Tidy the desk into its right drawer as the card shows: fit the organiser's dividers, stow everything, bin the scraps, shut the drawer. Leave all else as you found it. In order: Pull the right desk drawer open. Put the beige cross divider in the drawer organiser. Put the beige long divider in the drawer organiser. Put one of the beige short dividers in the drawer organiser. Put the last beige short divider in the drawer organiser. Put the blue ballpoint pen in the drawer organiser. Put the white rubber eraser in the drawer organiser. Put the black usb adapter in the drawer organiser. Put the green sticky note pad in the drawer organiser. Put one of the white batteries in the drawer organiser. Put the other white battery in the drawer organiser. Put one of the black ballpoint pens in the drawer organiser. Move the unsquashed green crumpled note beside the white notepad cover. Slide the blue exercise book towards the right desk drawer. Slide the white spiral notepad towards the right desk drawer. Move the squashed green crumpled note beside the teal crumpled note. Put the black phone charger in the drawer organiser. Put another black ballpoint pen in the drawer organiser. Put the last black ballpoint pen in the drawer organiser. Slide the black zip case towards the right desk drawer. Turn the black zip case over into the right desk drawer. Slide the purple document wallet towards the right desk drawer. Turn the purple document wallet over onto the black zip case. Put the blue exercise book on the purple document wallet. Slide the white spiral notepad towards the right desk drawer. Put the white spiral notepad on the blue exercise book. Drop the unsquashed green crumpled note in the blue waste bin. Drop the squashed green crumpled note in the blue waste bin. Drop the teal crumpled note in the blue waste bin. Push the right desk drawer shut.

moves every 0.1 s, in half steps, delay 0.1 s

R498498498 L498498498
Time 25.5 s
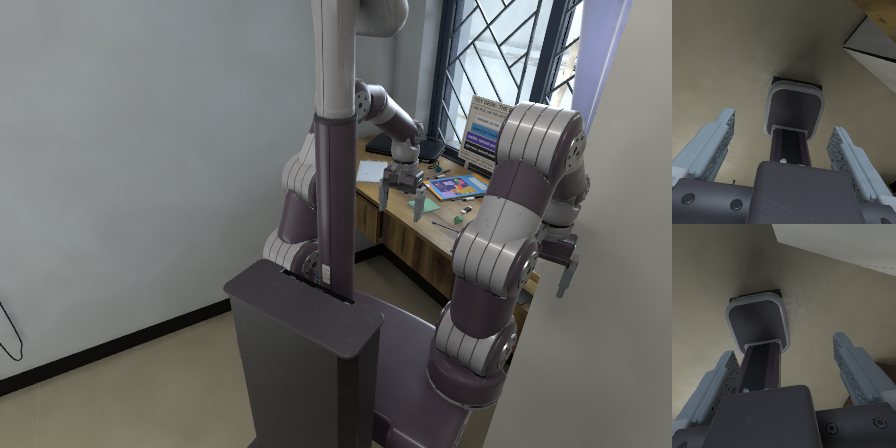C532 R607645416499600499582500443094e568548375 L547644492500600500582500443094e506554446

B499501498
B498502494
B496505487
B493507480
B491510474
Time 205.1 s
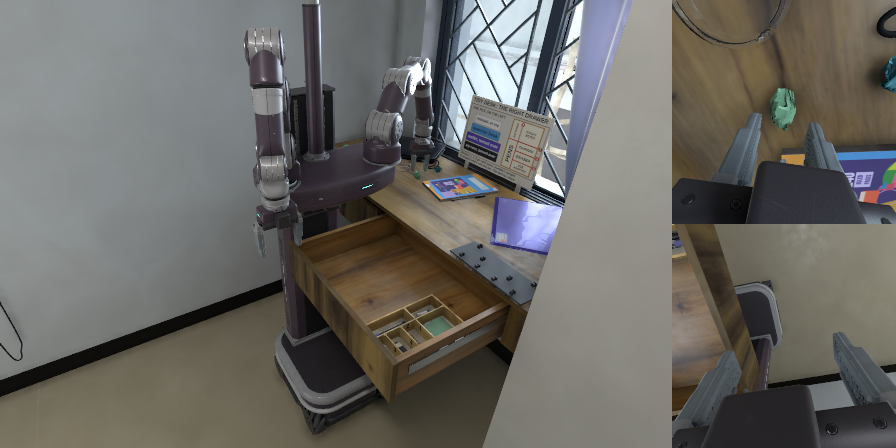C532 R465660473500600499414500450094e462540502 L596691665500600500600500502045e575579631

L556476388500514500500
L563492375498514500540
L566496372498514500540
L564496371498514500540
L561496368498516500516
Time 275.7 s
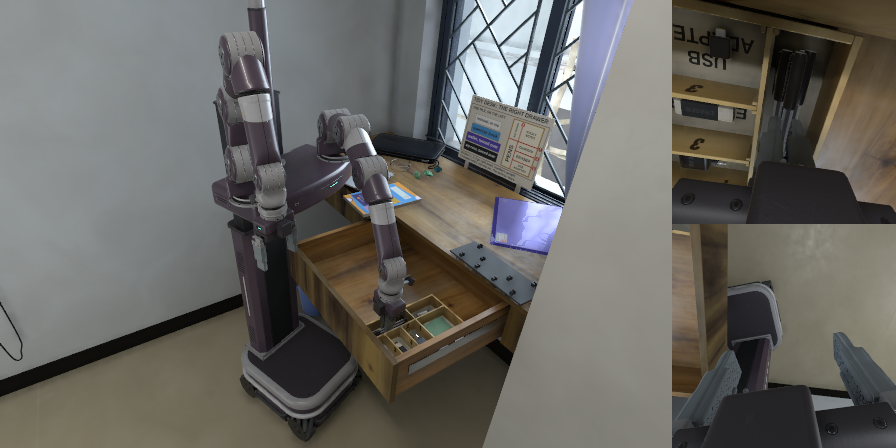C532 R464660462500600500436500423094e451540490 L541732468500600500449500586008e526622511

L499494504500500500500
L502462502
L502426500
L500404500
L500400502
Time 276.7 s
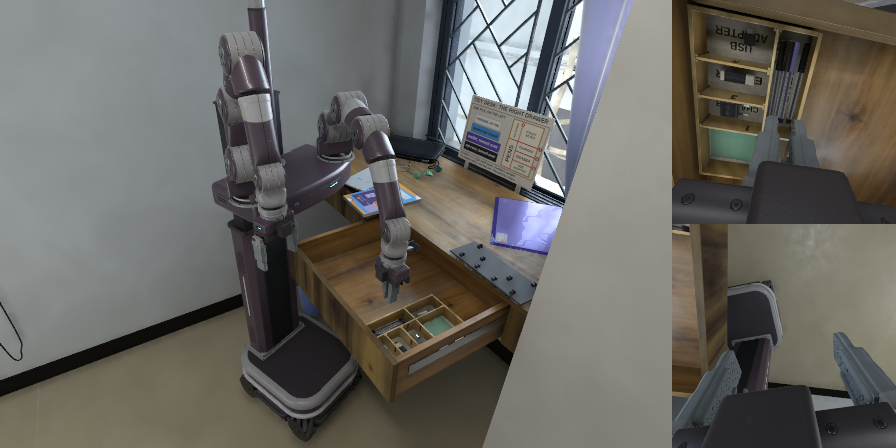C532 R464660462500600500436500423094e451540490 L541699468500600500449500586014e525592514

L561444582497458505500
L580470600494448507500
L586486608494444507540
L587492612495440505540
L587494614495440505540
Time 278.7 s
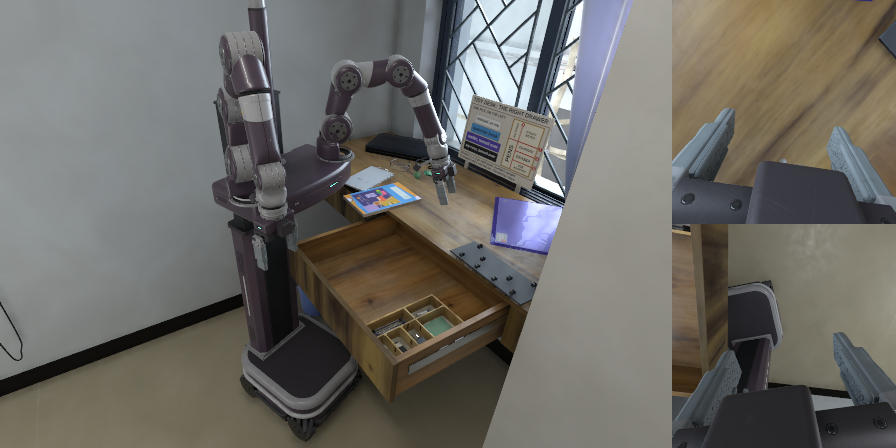C532 R464660463500600500436500423094e451540490 L609682586532593485456500410094e552571589

L559494639502454492500
L561494637502454492500
L560494635502456492500
L559494637502456492500
L559494637502456492500
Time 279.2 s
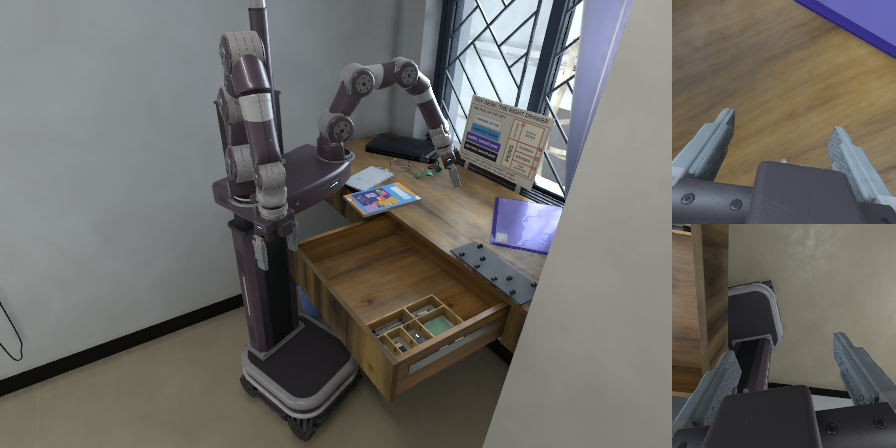C532 R464660463500600500436500423094e451540490 L624681621541591499497500400094e559575605

L560492635502456490500
L555492627502460490500
L533494581501474494500
hold
L499494504
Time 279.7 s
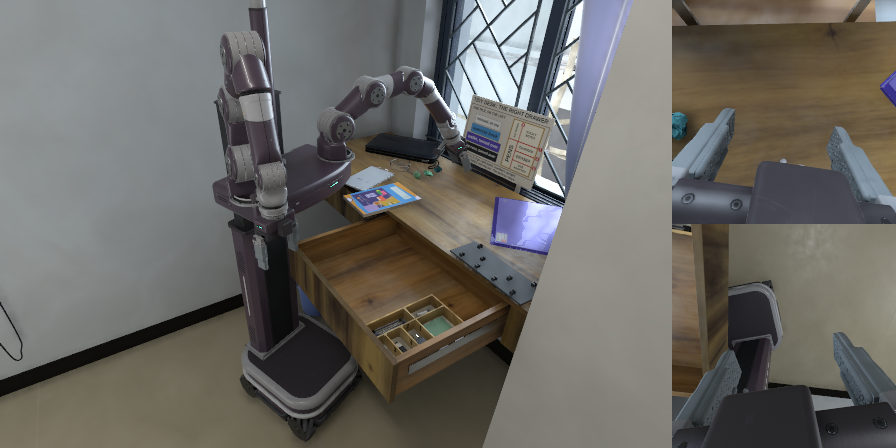C532 R465660463500600500436500423094e451540490 L638681653544589513530499405094e566585618

L498496500502498498500
L498498500
hold
hold
B500504507
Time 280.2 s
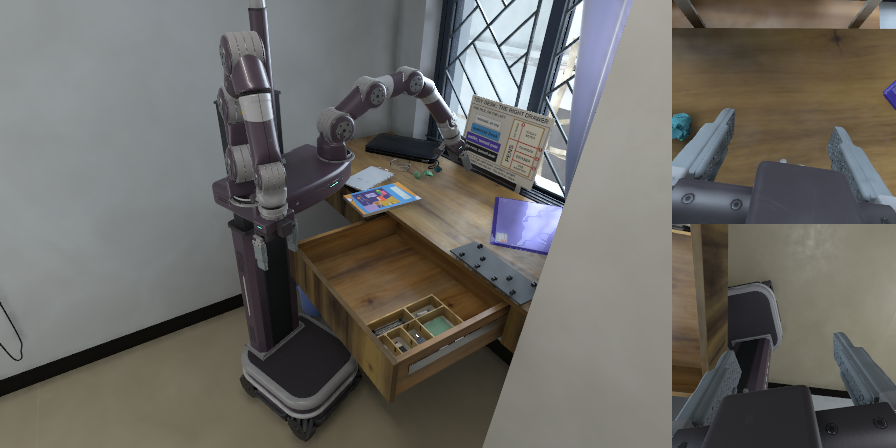C532 R464660463500600500436500423094e451540490 L638680653544588515532500405094e566585618

B501510520
B501517535
B501523548
B501529560
B501532568
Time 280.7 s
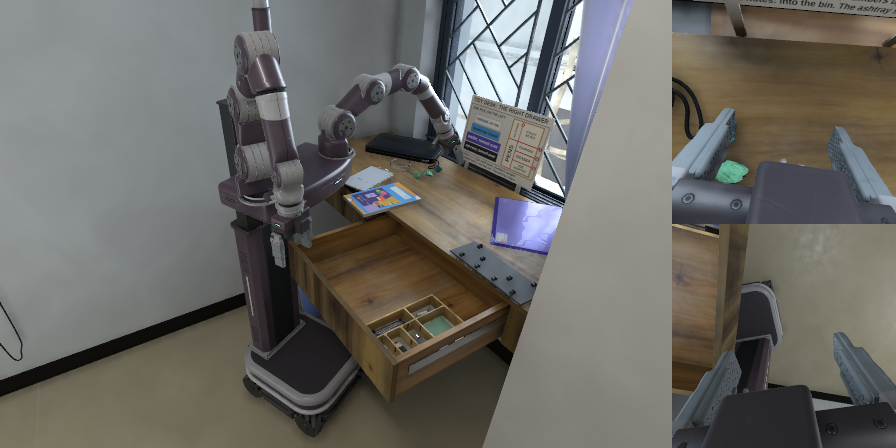C532 R477660468500600500443500418094e462540494 L632680674543588519540500409094e564585632

B501535572
B501535574
B501535573
B501533568
B501530562
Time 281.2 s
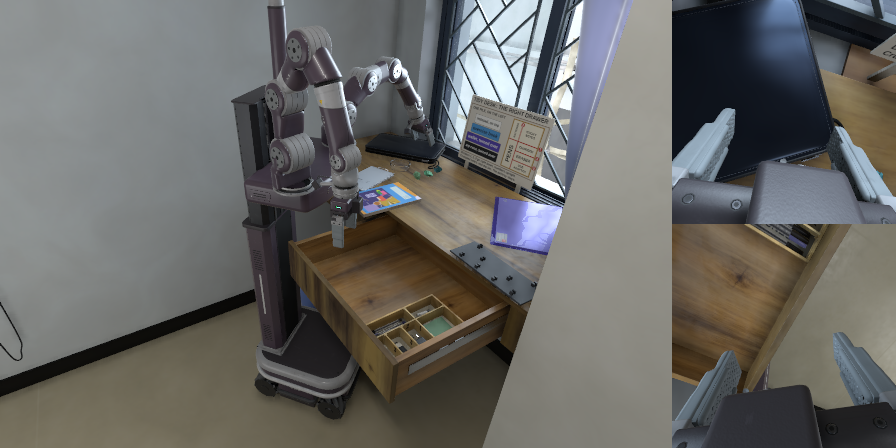C532 R511660490500600500467500406094e489540510 L607681729536588529563500422094e551585671

B501524551
B501518539
B501511524
hold
hold
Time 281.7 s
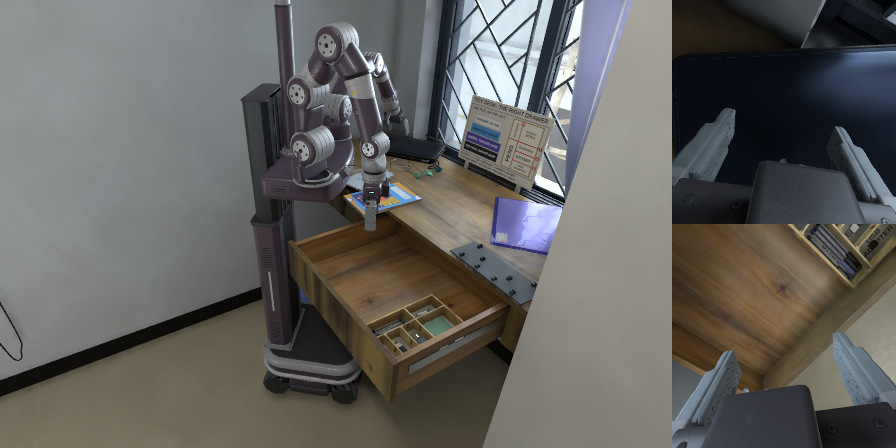C532 R528660509500600499483499401094e504540524 L583681760531588535575500434094e538585693

hold
hold
hold
hold
hold
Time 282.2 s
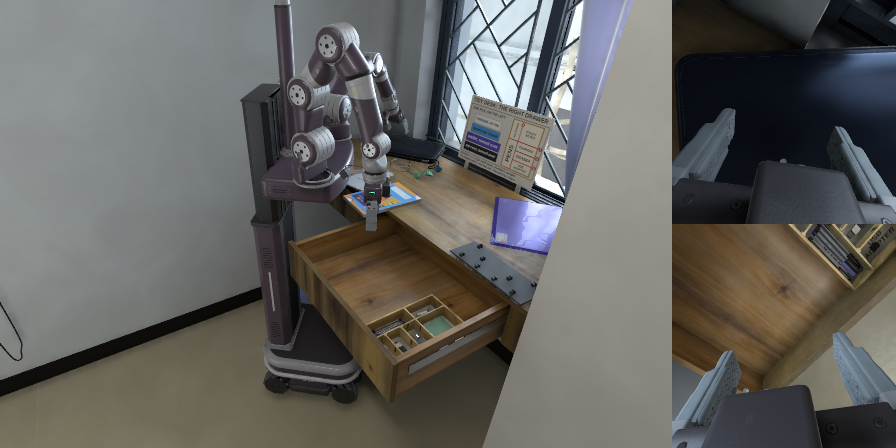C532 R529660508500600500483500401094e504540525 L583680760531588535575500434094e538585693

hold
L508522512
L515548526
L516558528
L513550524
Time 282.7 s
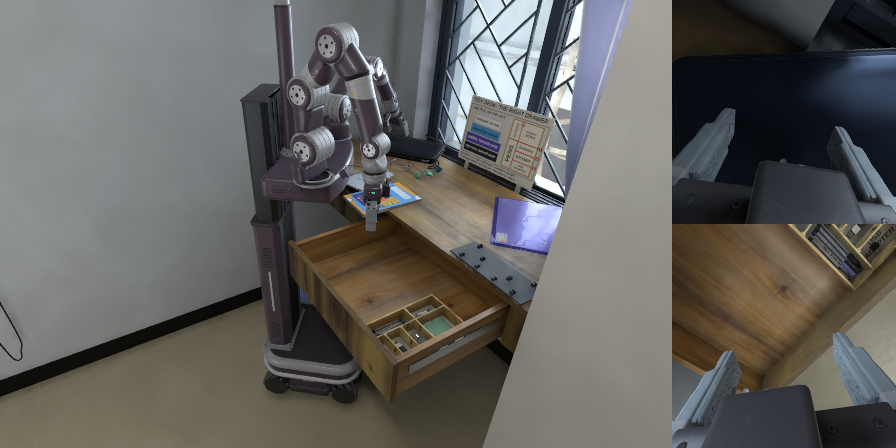C532 R528660508500600500483500401094e504540525 L584685763531588535575500434094e539592695

L508536512
L502522502
L498508498
hold
hold
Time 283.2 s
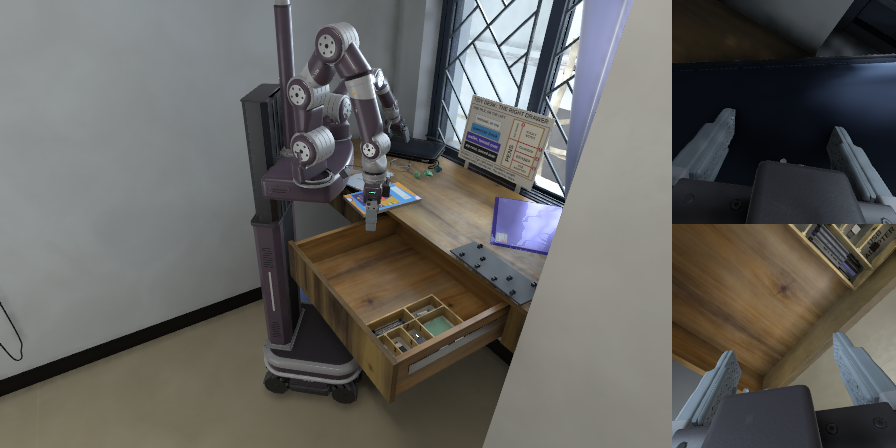C532 R528660508500600500483500401094e504540525 L586693766531588536575500434094e541601698

hold
L488508506500490500500
L474508515500480500500
L457508525498468502500
L446508531498460502500
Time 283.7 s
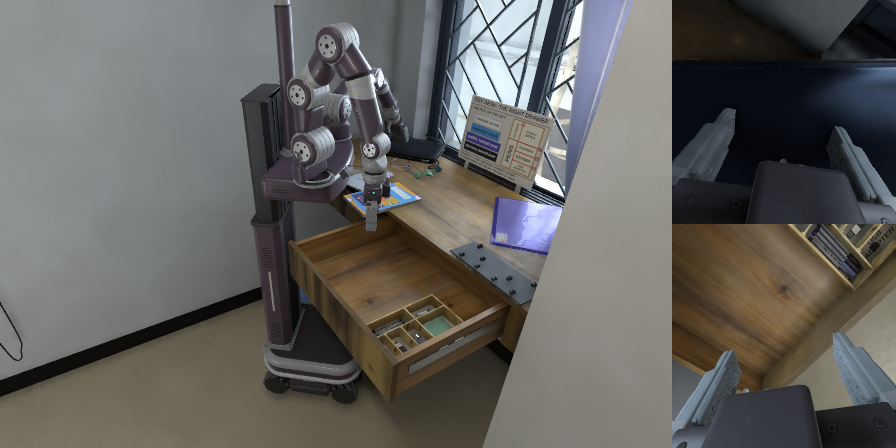C532 R529660508500600500483500401094e504540525 L585693768529588538579500439094e540601698

L440508529500456502500
L440506521500456500500
L437506504500460500500
L434508483500464502500
L433506468498468502500
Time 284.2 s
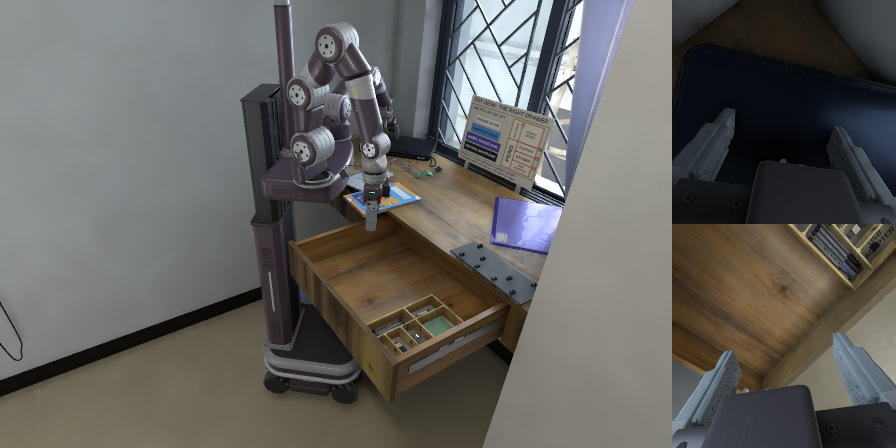C532 R529660508500600500483500401094e504540525 L570693773515588545595500470094e537599699

L433506462498468502500
L433506462498468500500
L433506462500470500500
L432508464498470502500
L438506465498470502500
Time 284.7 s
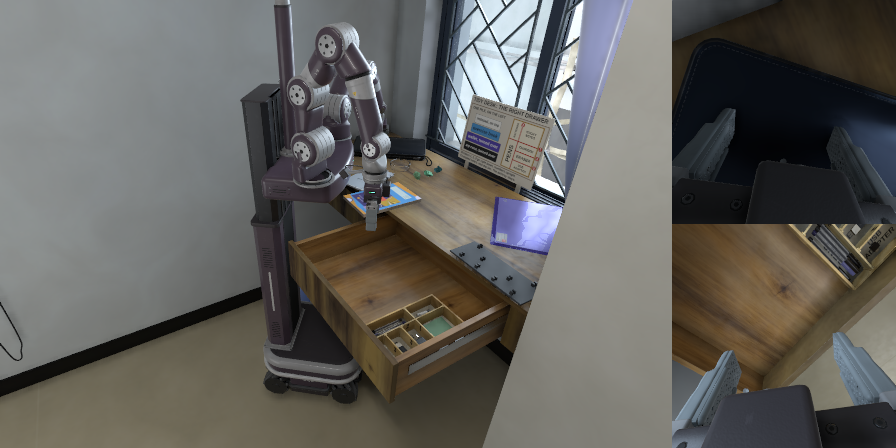C532 R529660508500600500483500401094e504540525 L553693765502588548600500497094e532593694

L458506476498480500500
hold
hold
hold
hold
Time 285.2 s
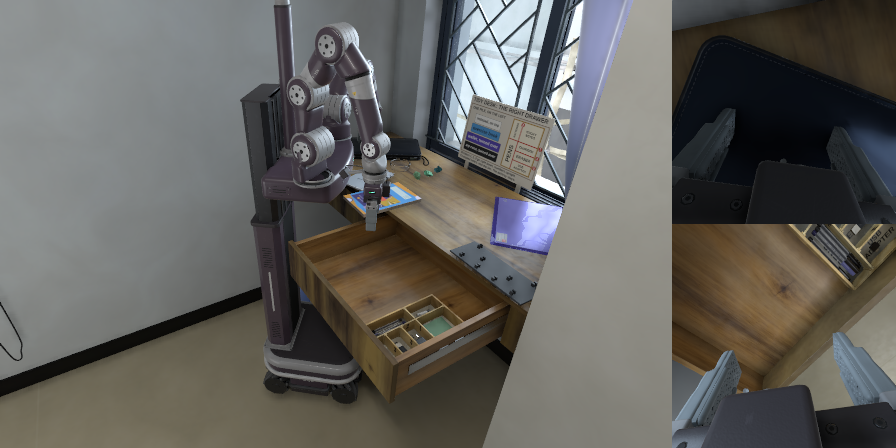C532 R529660508500600500483500401094e504540525 L545693761495588547599500511094e529591691

L485506493500496500500
L471506485500492500500
L452506477498486500500
L437506471498482500500
L429506469498480500500
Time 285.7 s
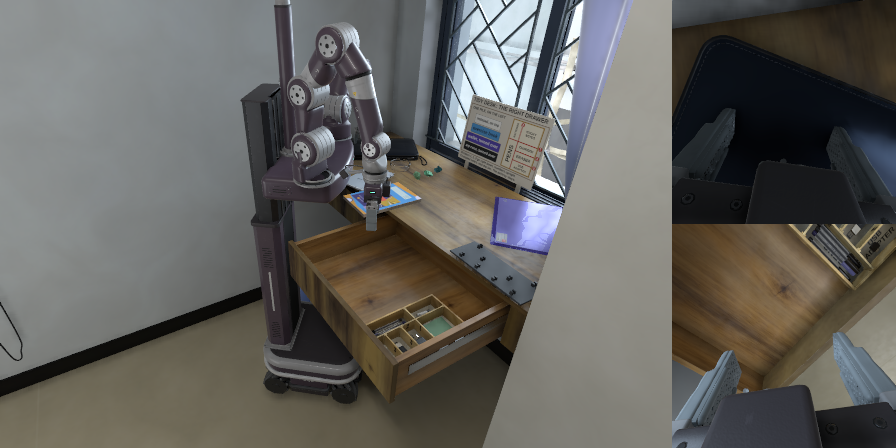C532 R529660508500600500483500401094e504540525 L539693758492588547598500518094e527591689

L427506469498480500500
L427506469498478500500
L429506469500478500500
L429506467500478500500
L429506467498478500500
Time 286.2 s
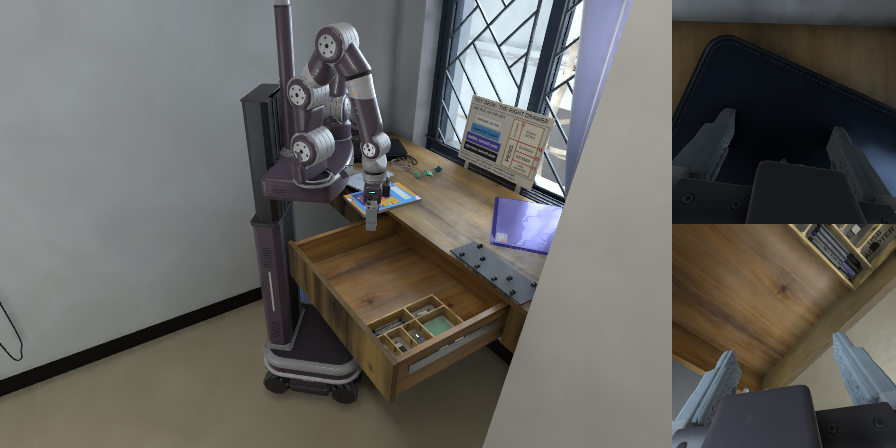C532 R529660508500600500483500401094e504540525 L520693751484588545594499535094e519589684

L429506471498478500500
L426506473498478500500
L427506471500478500500
L432506472500480500500
L455506482498486500500
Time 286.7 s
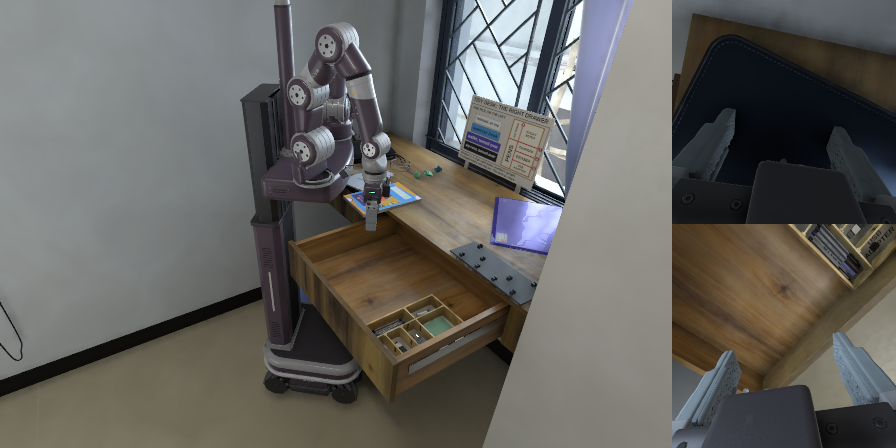C532 R528660508500600500483500401094e504540525 L502693744476588541585499552094e511587680

hold
hold
hold
L498466498
L507432495496500499500
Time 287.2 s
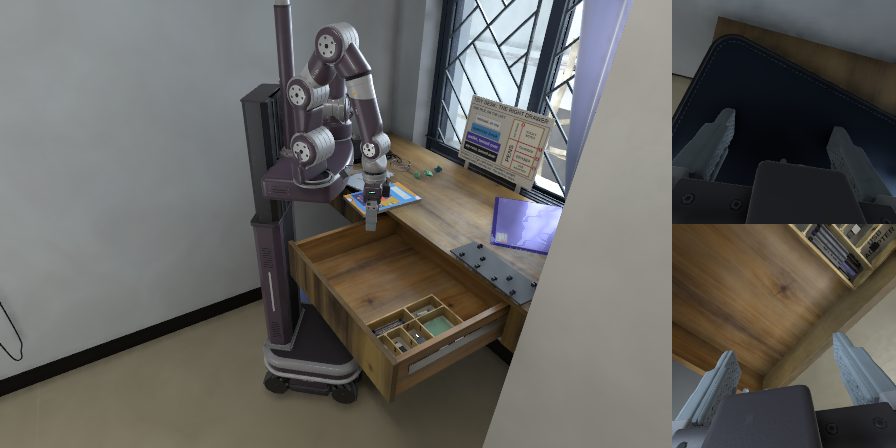C532 R528660508500600500483500401094e504540525 L499693742474589539583500556094e508587679

L545430490482496488500
L585452476467492476500
L615474471456488467500
L630490470449488464500
L613494474456492467500
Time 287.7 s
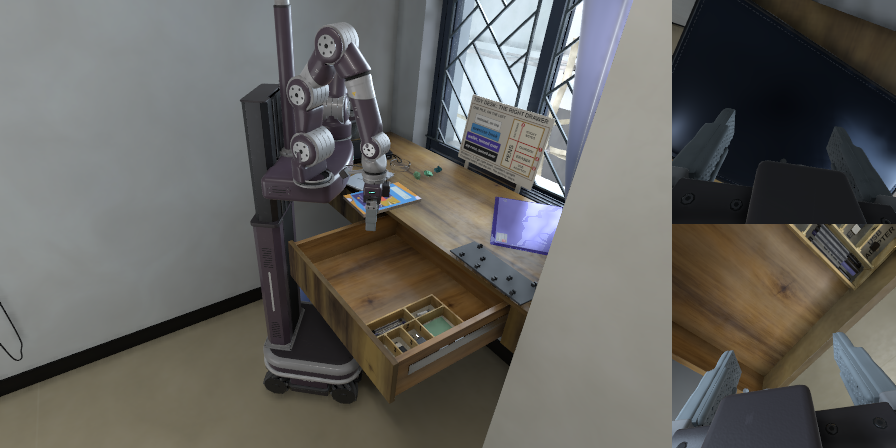C532 R528660508500600500483500401094e504540525 L517680738488598515579500561094e513571685

L561496485478498479500
hold
hold
hold
hold
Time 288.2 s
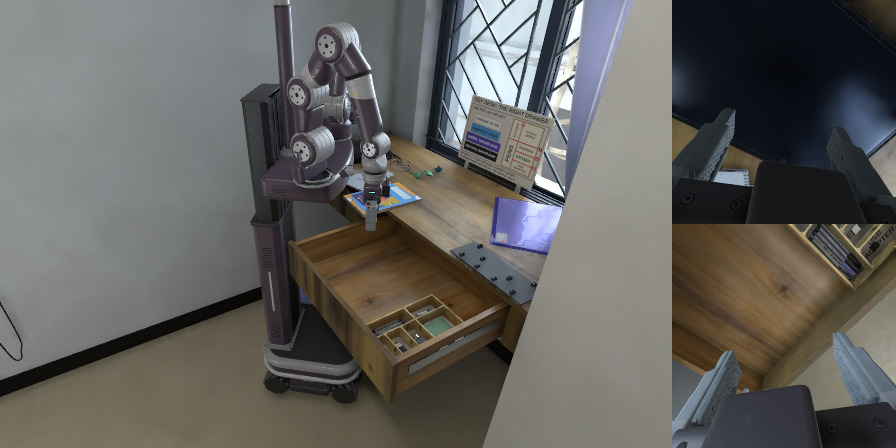C532 R528660508500600500483500401094e504540525 L528680735500600500578500563094e517572689

L502528500
L500556500
L500564500
L498554500500498500500
L498540498
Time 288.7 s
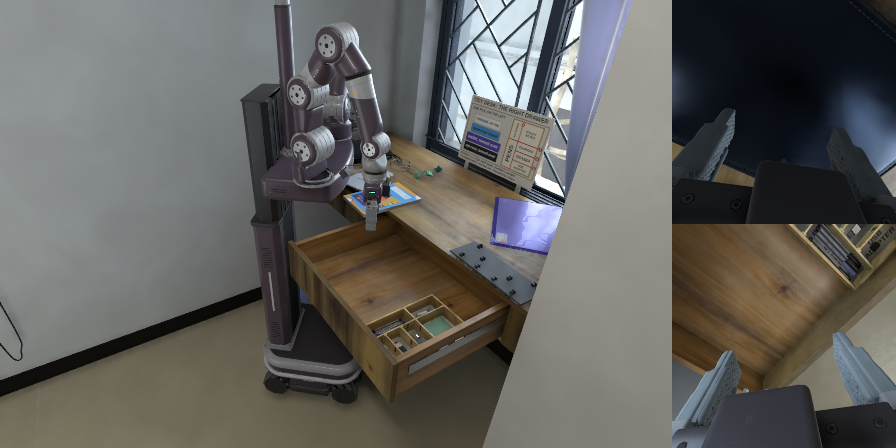C532 R528660508500600500483500401094e504540525 L528691736500600500578500563094e517578693

L498524498
L500510498
hold
hold
hold
L490506491
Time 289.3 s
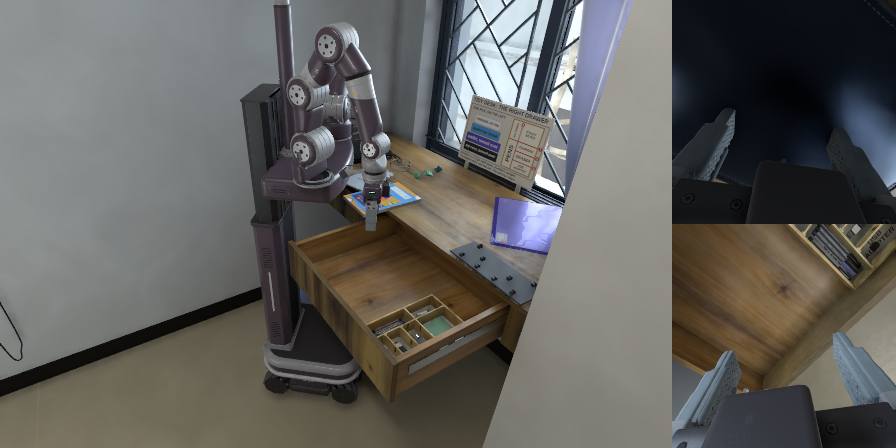C532 R528660508500600500483500401094e504540525 L528695736500600501577499564094e518583695

L477508484
L461508475498502500500
L448508468
L442508466498502500500
L440508466498504500500
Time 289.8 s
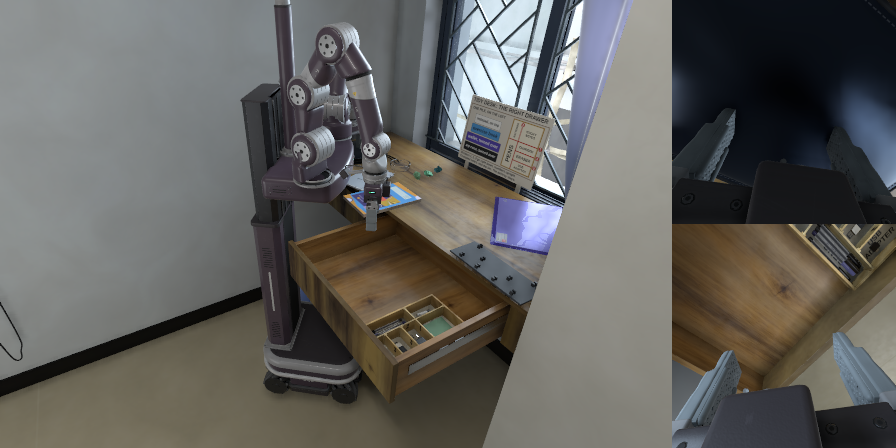C532 R529660508500600500483500401094e504540525 L519695731500600501578499563094e514580694

L443508464498504500500
L443508464498504500500
L443508464498506500500
L446508467
L466508478498502500500
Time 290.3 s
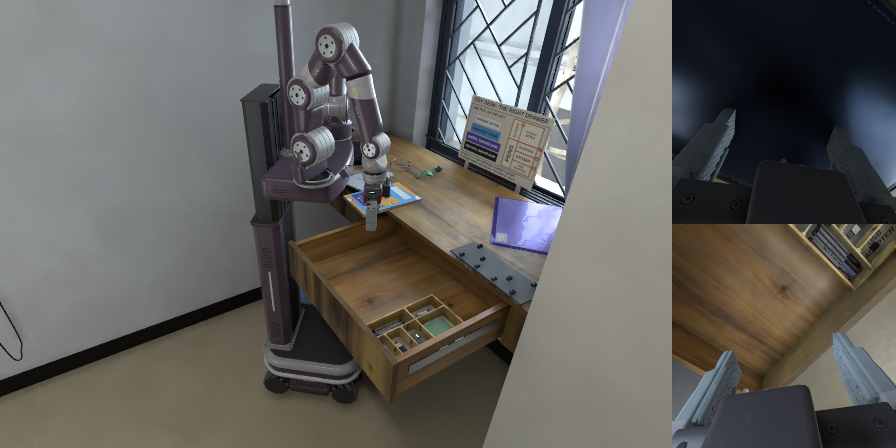C532 R528660508500600500483500401094e504540525 L505695724500600501581500559094e504577691

hold
hold
hold
L490508490
L479508485
L468508480
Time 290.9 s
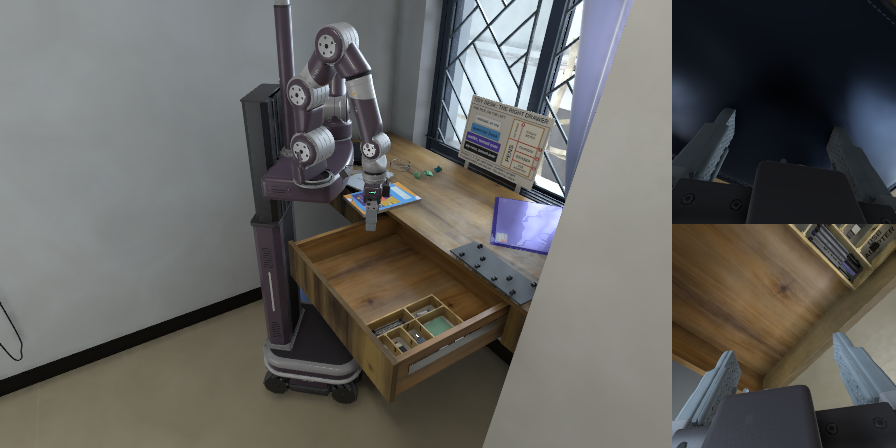C532 R528660508500600500483500401094e504540525 L501695722500600501581500558094e501576690

L462508477
L473508482
hold
hold
hold
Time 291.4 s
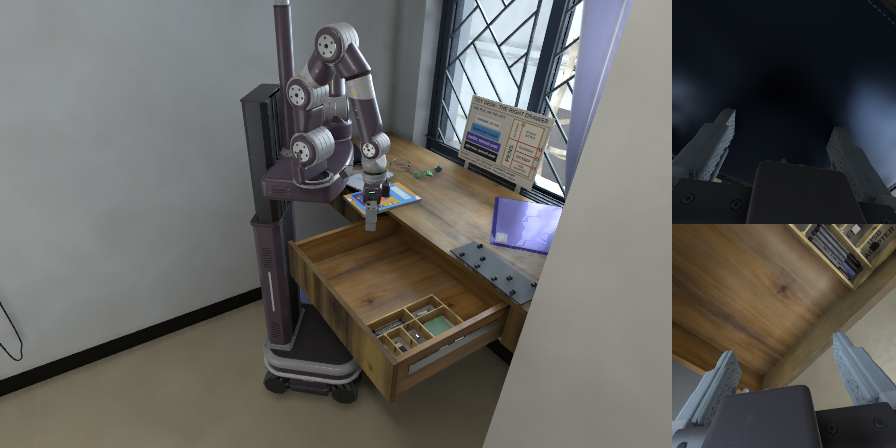C532 R528660508500600500483500401094e504540525 L495695719500600501581500558094e497575689

L499470496
L504434501502498498500
L531416528521482497500
L556422550543460491500
L570438563559444485500
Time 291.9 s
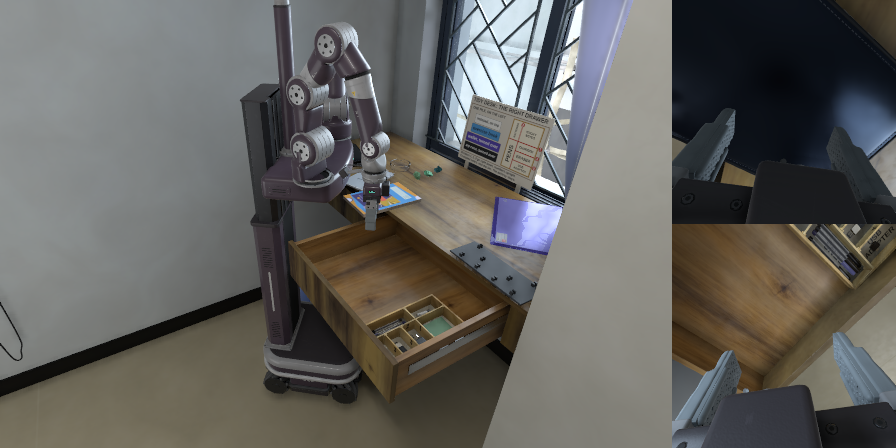C532 R528660508500600500483500401094e503540525 L499683722501599511576492565094e499566683

L563450566568436483475
L543460553570434481500
L528464541573436478500e530532441
Re496504501 L512468521580442475500e533542471
L495474503586446474500
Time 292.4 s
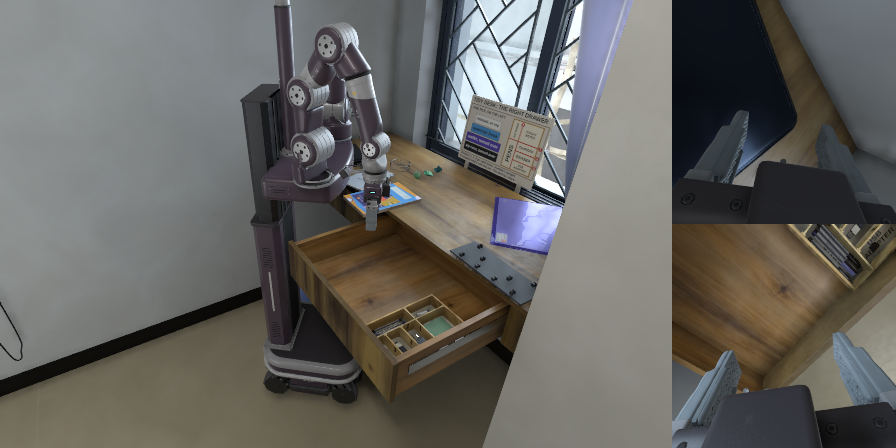C532 R528660508500600500483500401094e503540525 L510672736494575566527437573069e508566668

Re501500496 L486482480590454475500e548588521
Re503500497 L480488463591464478500e561616547
Re503500497 L487492466565480486500e547592537
L496496483e523544517
Le508514508
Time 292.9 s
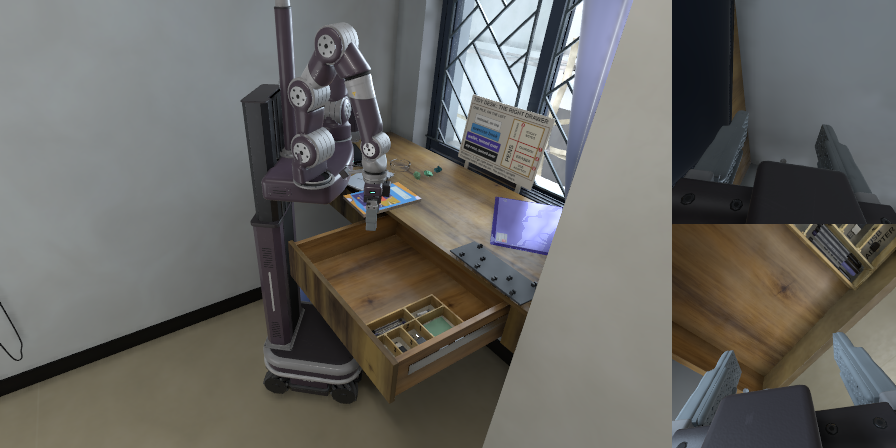C532 R529660508500600500483500401094e503540525 L508668731478522595495403522069e519586673

hold
hold
L500498500 B499494500
B496483500
B493470500
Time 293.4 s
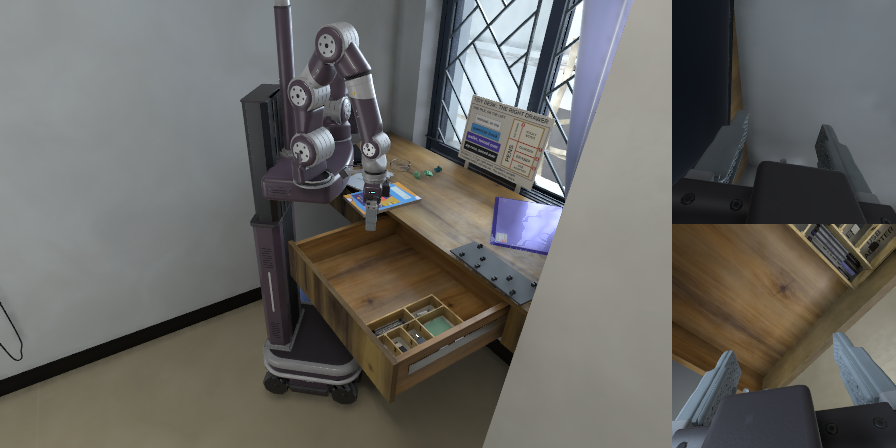C532 R528660508500600499483499401094e503540524 L507669730477522595495402521069e520588673

B490458501
B487449501
B485442500
B485438500
B485438500
